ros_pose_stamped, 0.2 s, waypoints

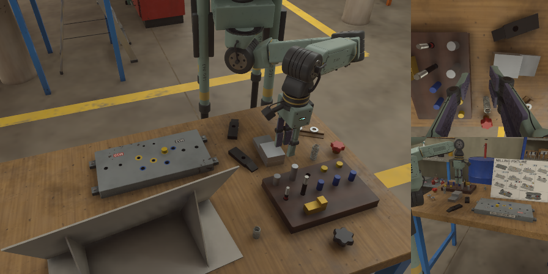R 679 55 109, 0 -1 -100, -97 -25 0, 34. Base. Camera 1359 -197 731, -76 3 -65, 6 100 -2
pose: {position: {x: 0.6790, y: 0.0553, z: 0.1093}, orientation: {x: 0.791, y: -0.612, z: 0.001, w: 0.004}}
gripper: {position: 0.0341}
base: {forward: 0.0000, left: 0.0000, turn_left: 0.000}

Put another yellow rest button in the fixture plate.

pose: {position: {x: 0.6930, y: 0.1075, z: 0.1016}, orientation: {x: 0.791, y: -0.612, z: 0.000, w: 0.000}}
base: {forward: 0.0000, left: 0.0002, turn_left: 0.000}
